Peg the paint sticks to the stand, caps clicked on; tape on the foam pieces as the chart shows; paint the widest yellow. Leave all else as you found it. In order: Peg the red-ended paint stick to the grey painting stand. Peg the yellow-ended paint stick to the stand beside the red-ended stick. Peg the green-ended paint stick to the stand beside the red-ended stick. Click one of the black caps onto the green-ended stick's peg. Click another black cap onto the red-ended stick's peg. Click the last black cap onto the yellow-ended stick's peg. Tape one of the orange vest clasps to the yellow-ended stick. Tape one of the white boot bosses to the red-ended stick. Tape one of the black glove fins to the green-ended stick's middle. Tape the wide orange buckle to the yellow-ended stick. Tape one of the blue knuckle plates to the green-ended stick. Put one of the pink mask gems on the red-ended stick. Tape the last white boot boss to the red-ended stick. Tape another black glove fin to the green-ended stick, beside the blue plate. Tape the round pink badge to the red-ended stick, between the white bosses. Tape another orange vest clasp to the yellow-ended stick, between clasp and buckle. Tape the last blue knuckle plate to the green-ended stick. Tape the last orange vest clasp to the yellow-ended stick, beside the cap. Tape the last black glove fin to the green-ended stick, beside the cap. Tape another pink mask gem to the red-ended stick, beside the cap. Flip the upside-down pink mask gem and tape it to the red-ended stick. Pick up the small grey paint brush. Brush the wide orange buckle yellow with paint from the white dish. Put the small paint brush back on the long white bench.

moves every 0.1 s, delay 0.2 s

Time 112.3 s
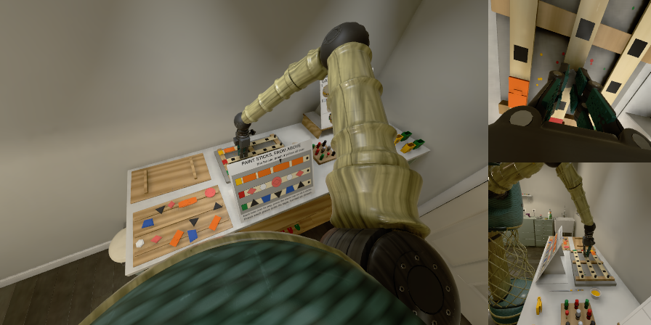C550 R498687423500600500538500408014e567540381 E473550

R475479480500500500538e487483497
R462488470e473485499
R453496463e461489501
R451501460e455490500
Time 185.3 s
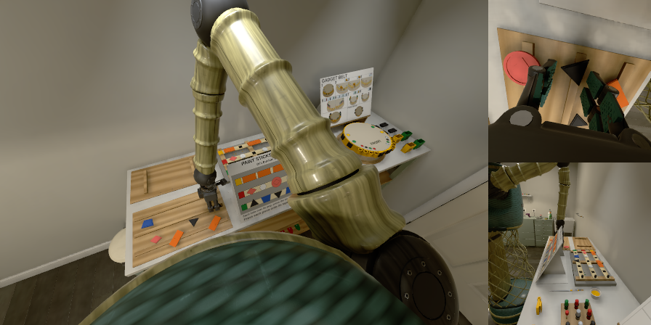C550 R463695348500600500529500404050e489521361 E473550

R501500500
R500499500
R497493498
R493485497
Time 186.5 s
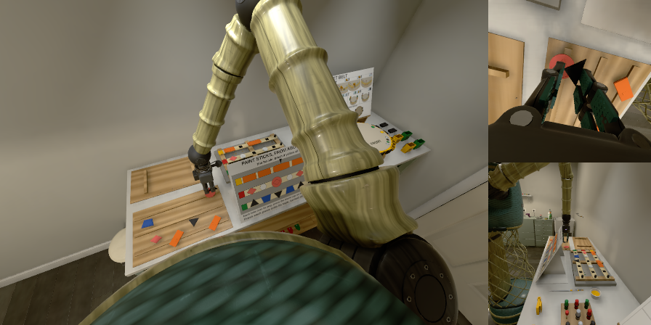C550 R460679367500600499535499406027e517516369 E473550

R539499546501499500500e552509512
R542500544e550508509
R542502540e547509507
R538502535e541510505
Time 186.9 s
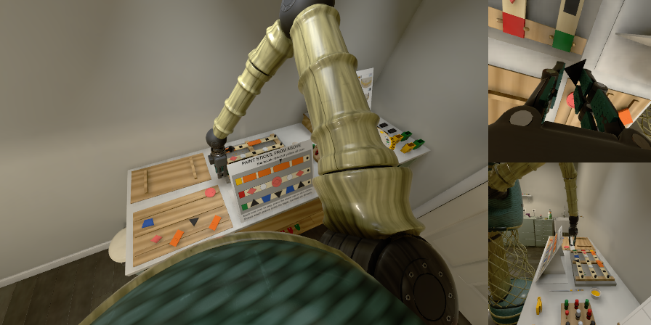C550 R476679388499600499538500407027e541521376 E473550

R526506523
R513510513
R504508504
R500503501
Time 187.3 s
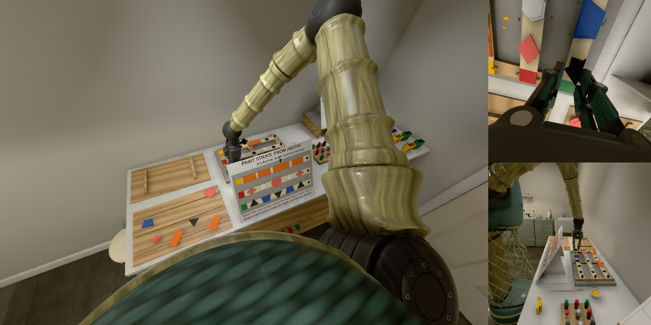C550 R487682399499600499538500407027e553526378 E473550

hold
hold
R500505499
R499510498
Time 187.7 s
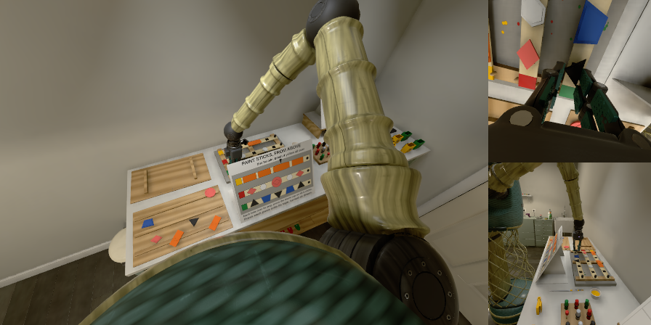C550 R488683399499600500538500407027e552526378 E473550

R499511499
R499508499500500500519
R500505499
hold
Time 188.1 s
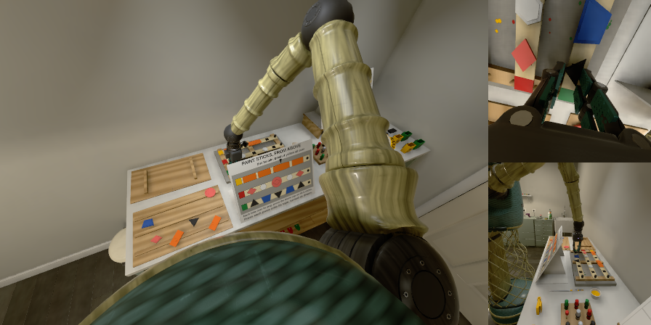C550 R488686399500600500538500407027e551528379 E473550

hold
R500499500
R501495499
R504491499
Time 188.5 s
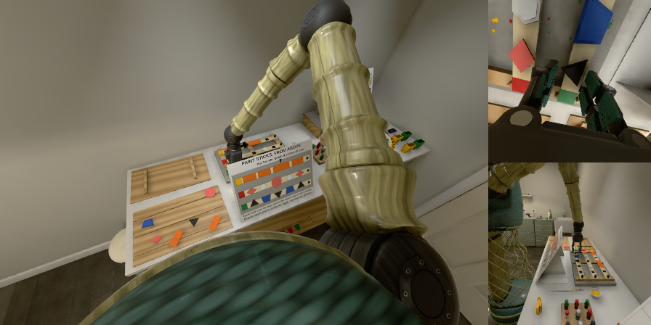C550 R488687399499600500538500407046e550529379 E473550

R509493499
R512498500
R508500500
hold
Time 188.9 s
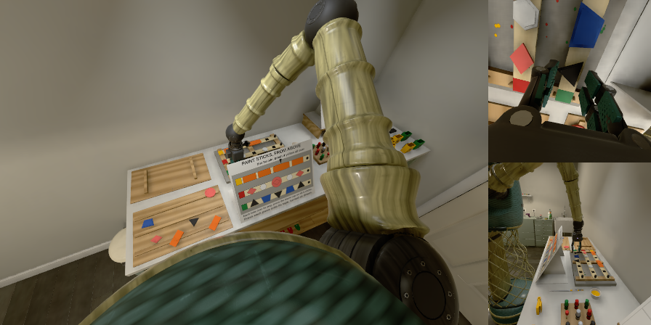C550 R491685399499600500538500407046e553527378 E473550

hold
R499500499500499499468
hold
R500500500500500500500
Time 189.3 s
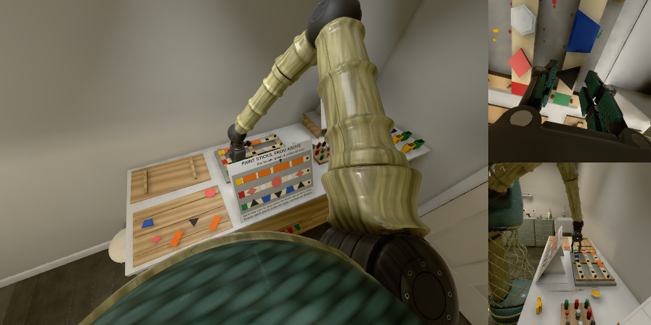C550 R492685399500600500538500408045e554527378 E473550

hold
hold
R499502500e502503501
R499504499
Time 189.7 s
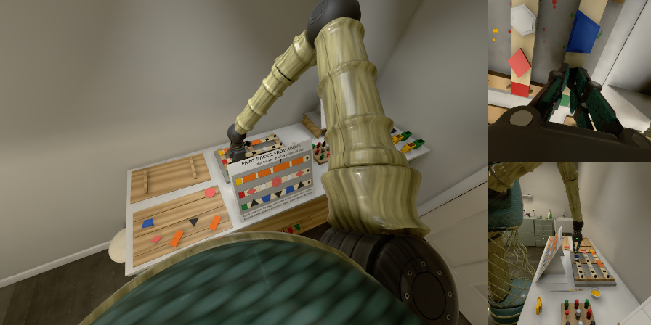C550 R492685399500600500538500408014e553527378 E473550

R500506499
R500505500
R500503500
hold
